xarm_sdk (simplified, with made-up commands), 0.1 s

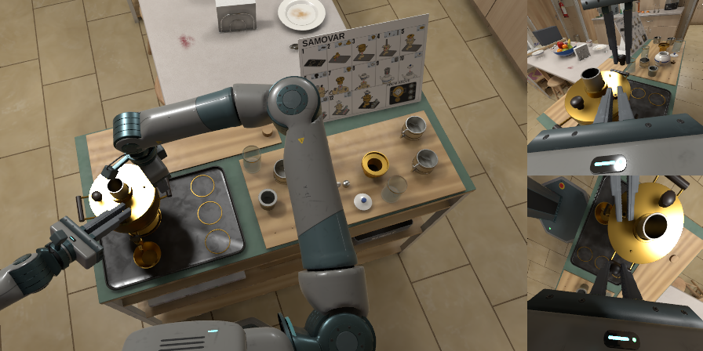R 565 31 251, 0 -1 -100, 94 35 -1, 24. L 526 139 228, 52 -74 -43, -82 -57 0, 11. Base. Camera 52 -95 1294, 40 -12 -91, -29 -96 0
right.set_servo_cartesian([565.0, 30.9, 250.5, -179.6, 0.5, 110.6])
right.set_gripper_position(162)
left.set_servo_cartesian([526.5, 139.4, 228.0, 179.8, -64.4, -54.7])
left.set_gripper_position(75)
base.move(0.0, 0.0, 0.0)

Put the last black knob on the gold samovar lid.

right.set_servo_cartesian([583.5, 73.4, 269.0, -179.8, 0.1, 119.6])
right.set_gripper_position(122)
left.set_servo_cartesian([527.0, 140.1, 226.0, 179.5, -64.1, -54.4])
left.set_gripper_position(0)
base.move(0.0, -0.2, 0.0)
